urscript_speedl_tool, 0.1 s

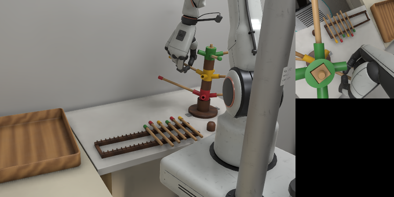R 181 430 1317, 26 85 47, -62 52 -59, 0, tips 24 54 155, 26 78 157, 9 64 89, -14 61 80, -31 60 72. Base. Camera 617, 1 40 92, 100 -2 0

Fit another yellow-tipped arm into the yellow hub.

speedl(in_tool([0.000, 0.000, 0.000, 0.00, 0.00, 0.00]), a=5)
rq_move(254)
set_thumb([-0.017, -0.050, 0.020])
set_index([-0.008, 0.040, 0.025])
set_middle([0.000, 0.000, 0.000])
set_ring([0.000, 0.000, 0.000])
set_little([0.000, 0.000, 0.000])
set_base([0.000, 0.000, 0.00])
